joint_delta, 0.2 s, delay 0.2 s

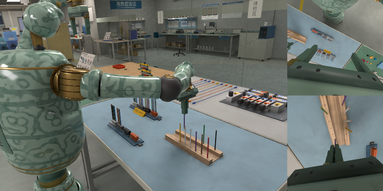R joints 85 48 -79 74 -134 109 94, 561 -364 961, 0 -1 -100, -97 23 -1, 4. L joints 152 25 -93 89 -93 141 -163, 333 103 1369, 0 0 -100, 0 100 0, 110. Torso joints 340. Base. Camera -286 -863 1405, 70 63 -34, 66 -75 -6

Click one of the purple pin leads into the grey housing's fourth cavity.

R496484509678473549664496 B500500500
